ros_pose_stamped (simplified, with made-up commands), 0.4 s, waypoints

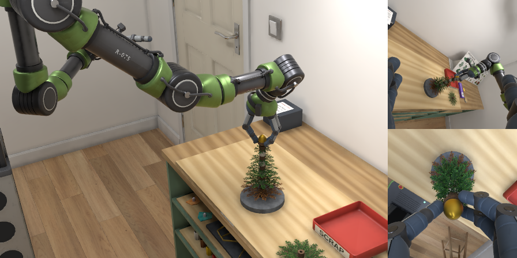R 642 -108 231, 1 0 -100, 69 -72 0, 18, tips 0 -19 145, 12 16 146, -12 16 146. L 448 289 428, 81 -54 -22, -19 -60 77, 126, tips 0 75 145, 12 -74 147, -12 -74 147. Base. Camera -57 -1266 1005, 34 81 -48, 91 -41 -6
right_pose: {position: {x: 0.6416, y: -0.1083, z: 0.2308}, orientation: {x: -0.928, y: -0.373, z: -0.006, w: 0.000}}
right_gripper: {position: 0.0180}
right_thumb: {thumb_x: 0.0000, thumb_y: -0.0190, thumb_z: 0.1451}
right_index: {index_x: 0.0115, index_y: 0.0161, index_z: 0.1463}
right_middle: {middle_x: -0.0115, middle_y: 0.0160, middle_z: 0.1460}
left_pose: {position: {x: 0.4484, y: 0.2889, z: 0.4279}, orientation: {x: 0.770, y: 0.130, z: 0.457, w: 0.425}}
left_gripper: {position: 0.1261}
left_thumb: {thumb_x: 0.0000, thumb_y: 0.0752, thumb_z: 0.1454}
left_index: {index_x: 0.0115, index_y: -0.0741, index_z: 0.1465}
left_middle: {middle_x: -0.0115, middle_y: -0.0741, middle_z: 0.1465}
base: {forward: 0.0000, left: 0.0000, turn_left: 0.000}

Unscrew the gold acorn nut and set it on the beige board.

right_pose: {position: {x: 0.6411, y: -0.1088, z: 0.2315}, orientation: {x: -0.916, y: -0.401, z: -0.001, w: -0.001}}
right_gripper: {position: 0.0034}
right_thumb: {thumb_x: 0.0000, thumb_y: -0.0114, thumb_z: 0.1423}
right_index: {index_x: 0.0115, index_y: 0.0092, index_z: 0.1440}
right_middle: {middle_x: -0.0115, middle_y: 0.0111, middle_z: 0.1445}
left_pose: {position: {x: 0.4482, y: 0.2886, z: 0.4281}, orientation: {x: 0.770, y: 0.130, z: 0.457, w: 0.425}}
base: {forward: 0.0002, left: 0.0000, turn_left: 0.000}
